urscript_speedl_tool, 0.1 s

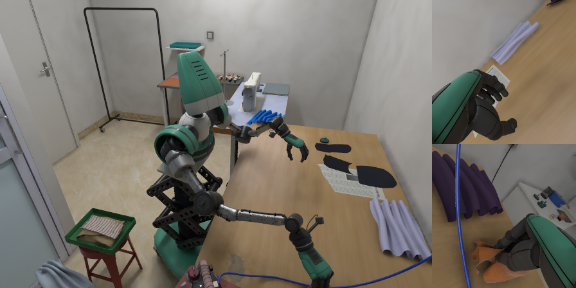R 334 849 517, 10 98 -15, 48 -18 -86, 0, tips 14 38 125, 24 48 125, 3 50 127, -13 47 122, -27 49 109. L 419 786 1172, 16 98 -12, -81 20 55, 42, tips 15 -19 124, 21 -75 125, 4 -75 125, -13 -76 122, -28 -78 109. Base. Camera 1731, -1 51 86, 100 1 0

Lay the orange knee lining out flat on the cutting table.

speedl(in_tool([-0.006, 0.005, -0.027, 0.00, 0.00, 0.00]), a=5) # right
rq_move(254) # right
set_thumb([0.000, 0.000, 0.000]) # right
set_index([0.000, 0.000, 0.000]) # right
set_middle([0.000, 0.000, 0.000]) # right
set_ring([0.000, 0.000, 0.000]) # right
set_little([0.000, 0.000, 0.000]) # right
speedl(in_tool([0.000, 0.000, 0.000, 0.00, 0.00, 0.00]), a=5) # left
rq_move(146) # left
set_thumb([0.000, 0.000, 0.000]) # left
set_index([0.000, 0.000, 0.000]) # left
set_middle([0.000, 0.000, 0.000]) # left
set_ring([0.000, 0.000, 0.000]) # left
set_little([0.000, 0.000, 0.000]) # left
set_base([0.000, 0.000, 0.00])
